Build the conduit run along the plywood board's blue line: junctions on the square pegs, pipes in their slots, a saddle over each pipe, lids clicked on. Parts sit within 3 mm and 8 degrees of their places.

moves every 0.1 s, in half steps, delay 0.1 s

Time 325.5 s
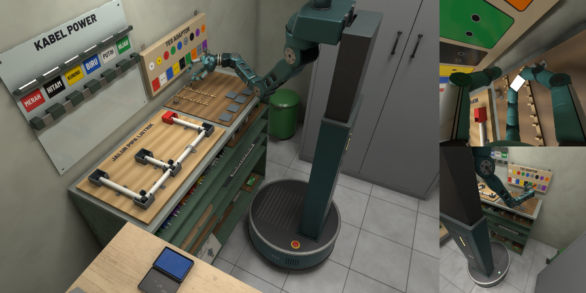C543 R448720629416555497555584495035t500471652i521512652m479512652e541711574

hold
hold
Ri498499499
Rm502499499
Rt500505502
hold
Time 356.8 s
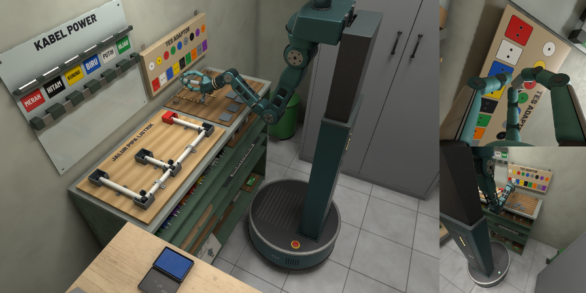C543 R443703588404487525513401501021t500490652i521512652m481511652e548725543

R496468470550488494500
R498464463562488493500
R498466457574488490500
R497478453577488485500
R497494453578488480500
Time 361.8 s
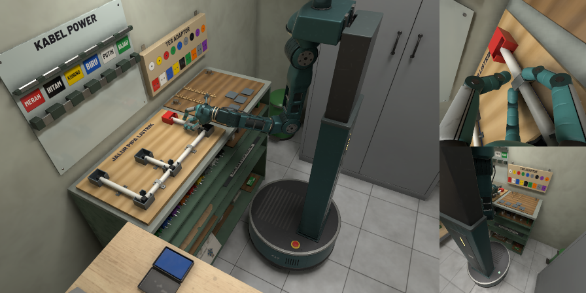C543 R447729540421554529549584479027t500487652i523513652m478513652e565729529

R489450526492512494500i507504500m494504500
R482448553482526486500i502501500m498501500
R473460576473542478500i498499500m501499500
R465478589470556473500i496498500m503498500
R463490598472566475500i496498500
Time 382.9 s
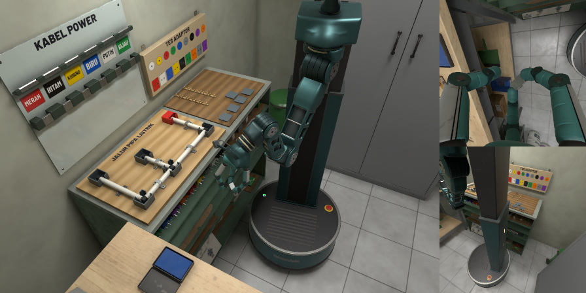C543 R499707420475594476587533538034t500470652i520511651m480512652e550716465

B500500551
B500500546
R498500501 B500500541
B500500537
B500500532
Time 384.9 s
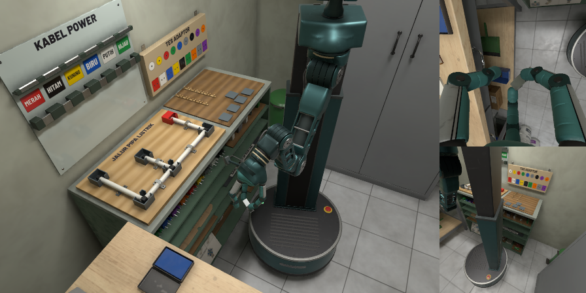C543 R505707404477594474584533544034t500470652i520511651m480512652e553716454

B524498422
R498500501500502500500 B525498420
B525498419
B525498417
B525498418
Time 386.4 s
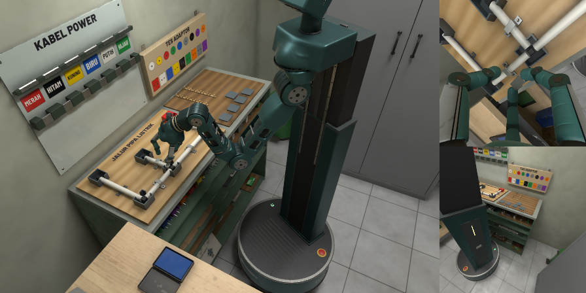C543 R435707463466594498590533472034t500470652i520511651m480512652e505715464

R501498498500498500500
hold
hold
hold
hold
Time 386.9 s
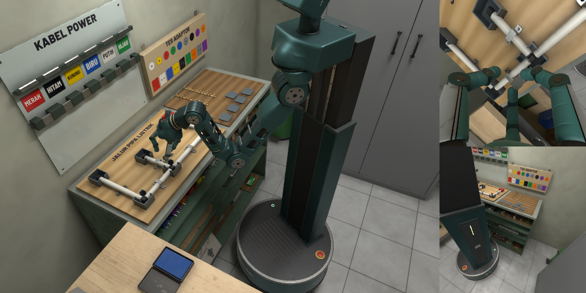C543 R434707465466594498590532471034t500470652i520511651m480512652e503715465

R488490495 B500500500
R474480489501500502500
R448480477504502505500
R426486467505504509500
R412492458505506511500
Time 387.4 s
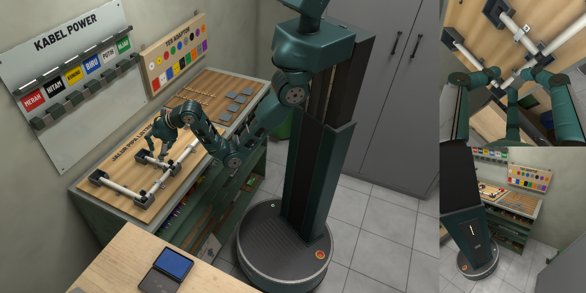C543 R428704463464593500589534470034t500470652i520511651m480512652e499712463

R405498456508506512500
R403504456508506512500
R403510456506506515500
R405524458506506515500
R413542462506506515500
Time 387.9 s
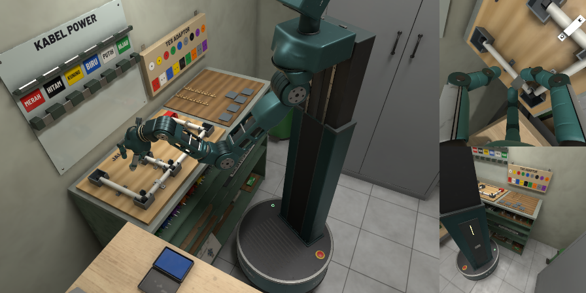C543 R403704452455589507584544468034t500470652i520511651m480512652e491704455

R434562471506506513500
R455572479503504512500
R478566487502502508500
R493550496
R498526501
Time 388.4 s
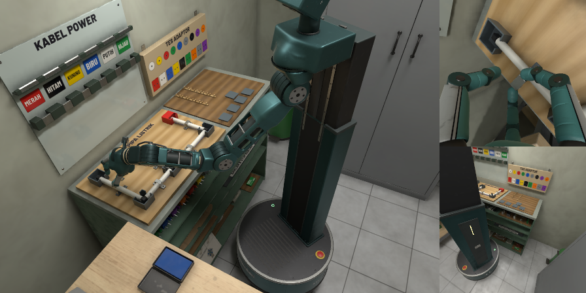C543 R387719445448584513578553467034t500470652i520511651m480512652e490702451

hold
hold
hold
hold
R502504499
R502508499498502501500
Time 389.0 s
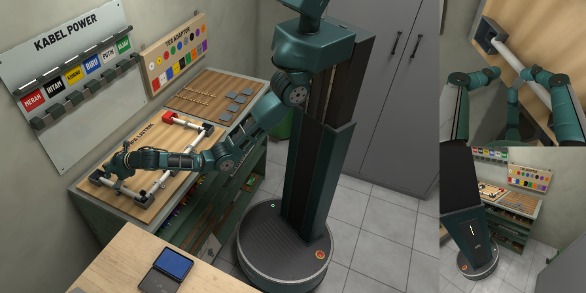C543 R387722445447584513577554467034t500470652i520511651m480512652e491703452

R500512500
R500512500
R500512500
R500512500
R500512500
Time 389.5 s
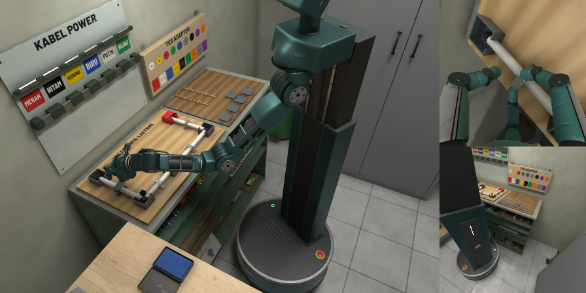C543 R387725445447584513577554466034t500470652i520511651m480512652e491704452

R500510500
R500510500
R500512500
R500512500
R500508500
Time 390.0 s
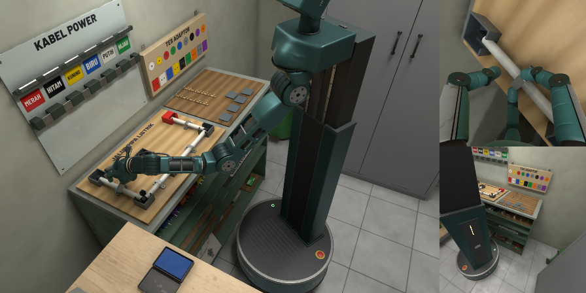C543 R387728445447584513577554466034t500470652i520511651m480512652e492704452

hold
hold
R500502500i494497498m506496498
Ri498499499m502499499
Ri501500500m499500500
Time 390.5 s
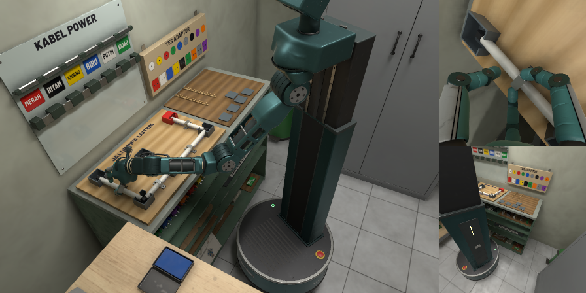C543 R387729445447584513577554466034t500470652i520511651m480512652e492705452

R500500500t500498500i501501500
Rt500497500i502501500m499501500
R500496500t500497500i502501500m498501500
R500480500t500494500i507504500m493504500
R504460505499502498500t500490500i512507501m488507500
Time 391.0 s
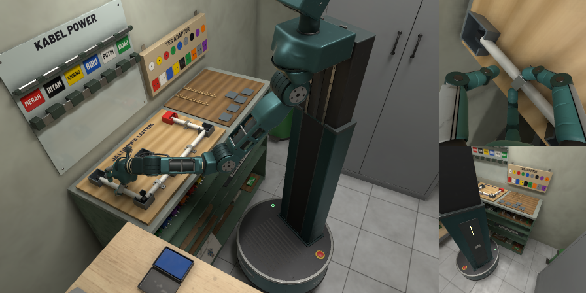C543 R387729445447584513577554466041t500467652i523513652m477513653e492705452

R521446523497506497500t500486500i516509501m485509500
R543442548494512493500t500489500i513508501m487507500
R564456572490520488500t500495500
R575472589489524482500i504502500
R580488600490524480500
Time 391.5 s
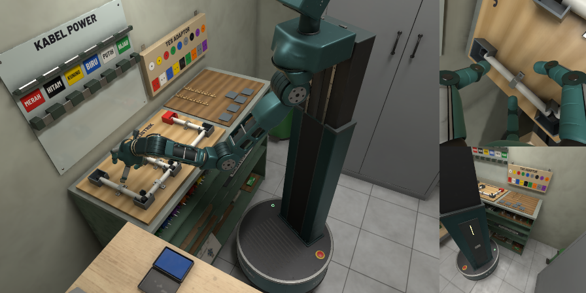C543 R397716457454588514576547454077t500452652i540523653m460523653e492706455

R580496602492524479500
R580502602492526479500
R579502605493526481500
R577504605493526481500
R577504605493528483500
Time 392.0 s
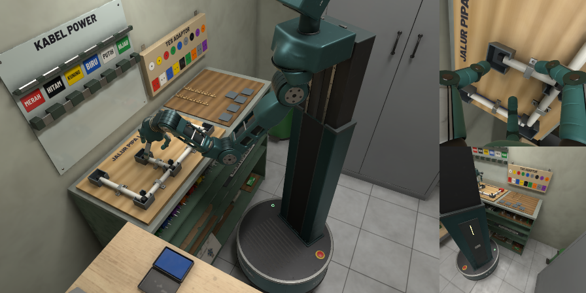C543 R419715484472595514570530435078t500452653i541524653m459523653e496710466

R579504605493528483500
R580504602494528485500
R582502600494528487500
R584500599495528489500
R584500599495530491500
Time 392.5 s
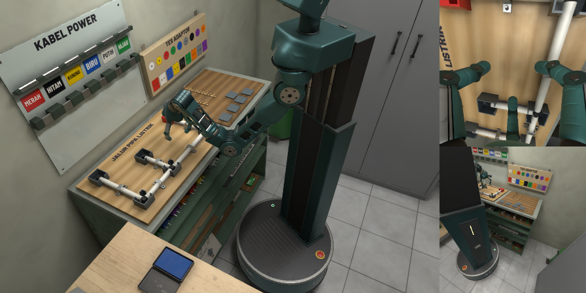C543 R441716511488598513554517418078t500452653i541524653m459523653e499712479

R585498597496530493500
R586496594496528493500
R588496594495528495500
R590496593495530495500
R592496591497530497500
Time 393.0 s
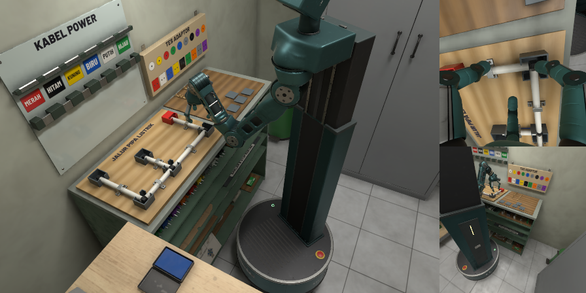C543 R464716537496599509531510405078t500452653i541524653m459523653e505713494

R593494588497528497500
R595496588498526499500
R595502588498524499500
R593510586496520499500
R581520581494516500500
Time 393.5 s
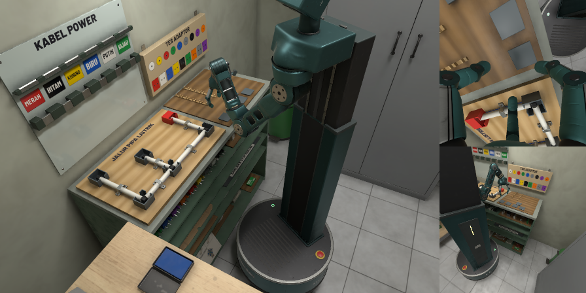C543 R489716560500600506507506400078t500452653i541524653m459523653e515712508

R565530571496510499500
R544538548496506499500
R523540523496502499500
R508526506
hold
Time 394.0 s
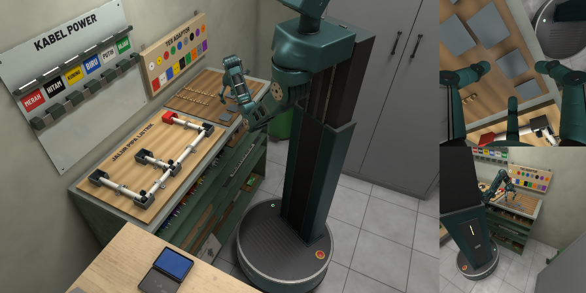C543 R502724574500600500500500400078t500452653i541524653m459523653e524713515

R500500500500500500500
hold
R500498500
R500500500
R498512501
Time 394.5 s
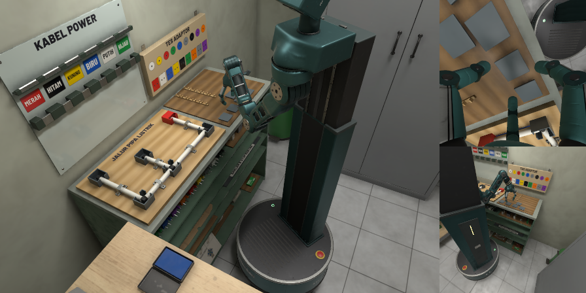C543 R502725574500600500500500400078t500452653i541524653m459523653e525713515

R497528503
R499540502
R500546500
R500540500
R500528500
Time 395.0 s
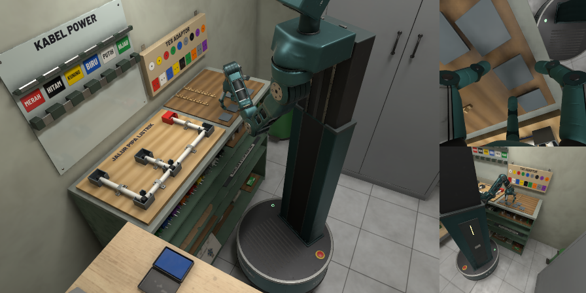C543 R502733574501600500500500400078t500452653i541524653m459523653e527716511

R500514500
hold
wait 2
Rt500506500i495497500m505497500
Rt500511500i490494500m510494500
Rt500512500i490494500m510494500
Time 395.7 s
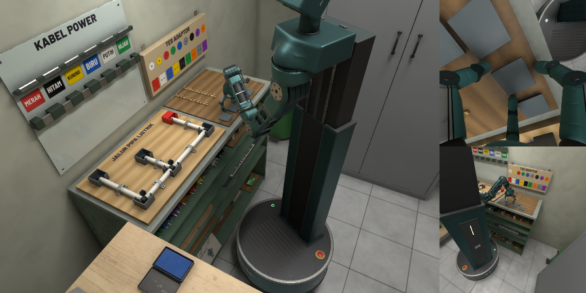C543 R502736574500600500500500400076t500454653i540523653m460523653e528717510

Rt500504499i495497499m505497499
Rt500506498i493496497m509495497
Rt500510497i489494496m513492495
Rm513493496
Ri491495498
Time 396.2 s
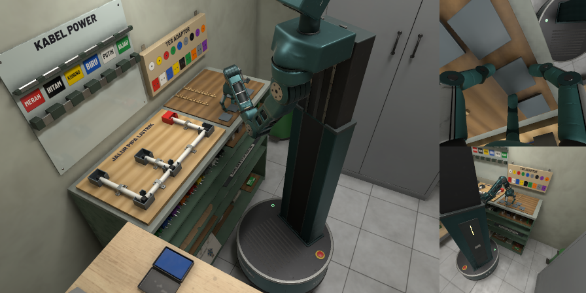C543 R502736574500600500500500400060t500461652i532518652m466519652e528717510

hold
hold
R498480499502500499500
R493458496502502499500
R476438482503508497500
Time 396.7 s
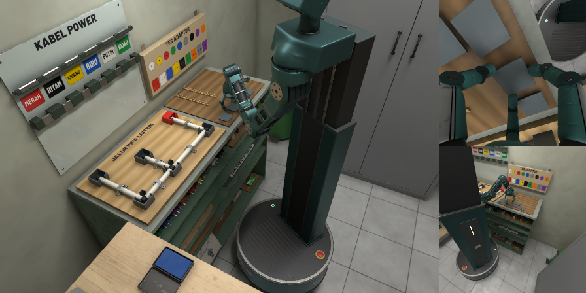C543 R501733574501600501500501400060t500461652i531518652m467519652e527717510

R455430465507512494500
R425436448507510494500
R402450440505504496500m511492497
R391464435505498496500m511492497
R390476433503494497500m511492497
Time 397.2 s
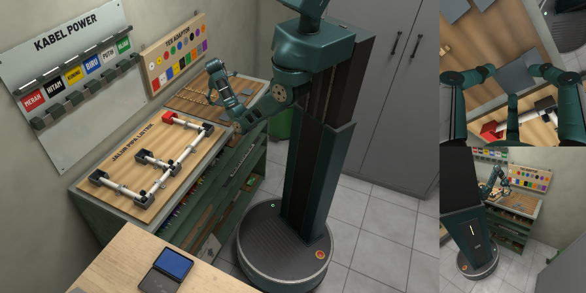C543 R484718562504600506494506400060t500461652i531518652m467519652e514711510

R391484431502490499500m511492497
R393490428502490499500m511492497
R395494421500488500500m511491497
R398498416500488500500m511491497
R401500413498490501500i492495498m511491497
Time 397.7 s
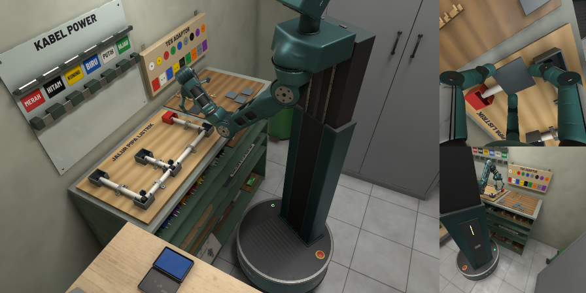C543 R455715543505599509503508400060t500461652i531518652m467519652e497705500

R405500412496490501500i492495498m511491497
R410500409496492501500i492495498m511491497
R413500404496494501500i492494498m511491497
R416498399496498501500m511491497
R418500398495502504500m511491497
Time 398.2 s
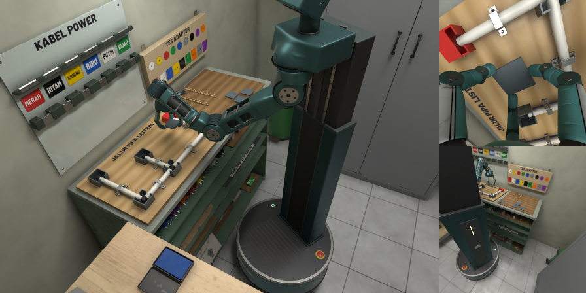C543 R433715521505600507510506401060t500461652i531518652m467519652e484697487

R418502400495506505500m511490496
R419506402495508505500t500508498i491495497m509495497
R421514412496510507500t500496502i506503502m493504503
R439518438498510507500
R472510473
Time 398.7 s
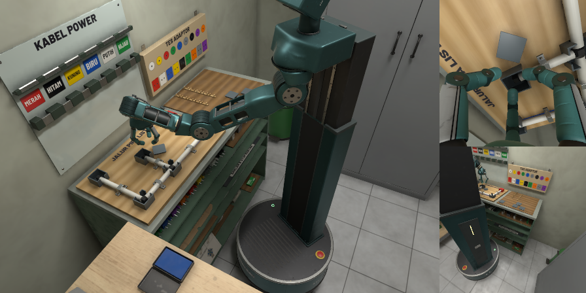C543 R409717493502600503503503400042t500469651i525514651m476514651e473682473

R495502495
hold
Rt500498500i502501500m498501500
R505494505500494500500t500493500i506504500m494504500
R513488511500486500500t500489500i510506500m490506500
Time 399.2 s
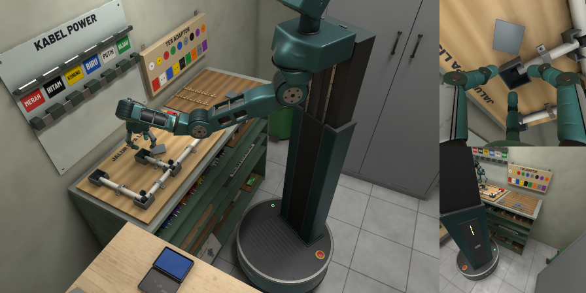C543 R408717491500600503502503400054t500464652i531518652m469518652e471679471

R526486518499472498500
R536490523498456499500
R542498532498442499500
R548504537498434499500
R545514533498436499500
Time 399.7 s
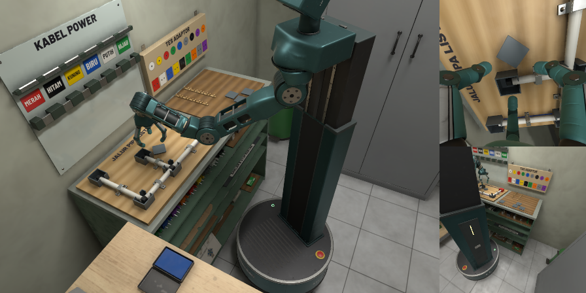C543 R416715497500600502539501408075t500454652i540523652m460523652e477690475

R536524525498442501500
R523530516498454501500
R513532509498470501500
R505524503500486500500
R502512499500496500500
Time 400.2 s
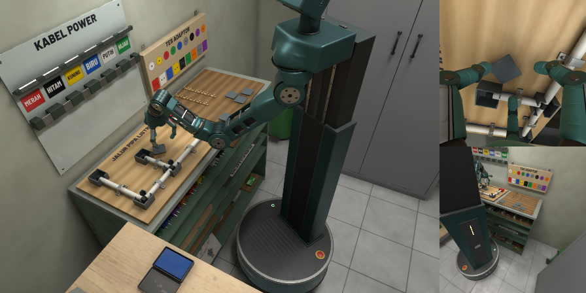C543 R423722502500600500573500432075t500454652i540523652m460523652e488703481

R500502500
hold
hold
hold
R500512500
R499528498
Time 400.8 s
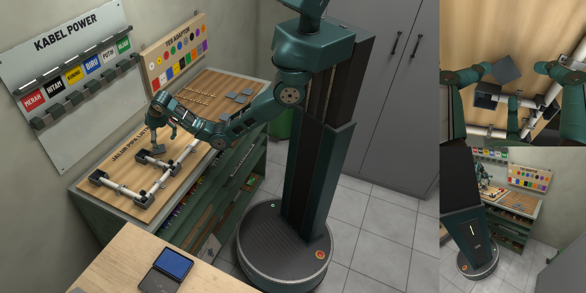C543 R423723502500600500573500432075t500454652i540523652m460523652e489704481

R499540498
R499544498
R502540499
R500528500
R500514500
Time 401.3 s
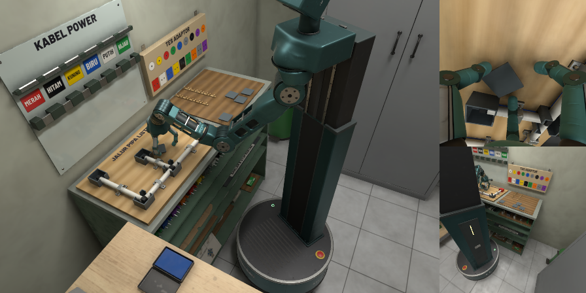C543 R423733502500600500573500432075t500454652i540523652m460523652e492707480

hold
hold
Rt500502500i498499500m502499500
Rt500508500i493496500m507496500
Rt500501500i498499500m502499500
Rt500505499i493496499m507496499
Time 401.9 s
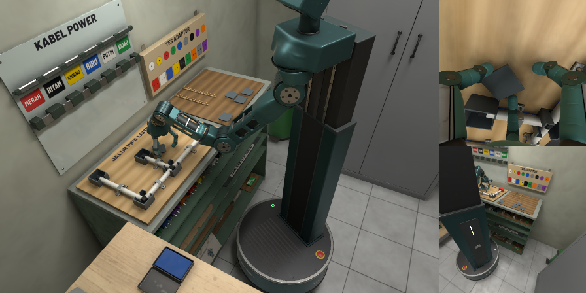C543 R423734502500600500573500432067t500459652i536521652m464521652e493708480

Rt500504500i497498500m503498500
Rt500501500i496498500m501500500
Rt500501500m503498499
Rt500505499i494497499m509495498
Rt500510498i490494497m513492497
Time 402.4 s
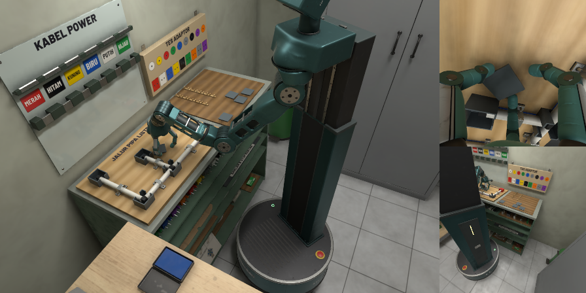C543 R423734502500600500573500432062t500459652i532518652m465520652e493708480

hold
Rt500512498i492496498m513492497
Rt500512497
hold
Rm514492496
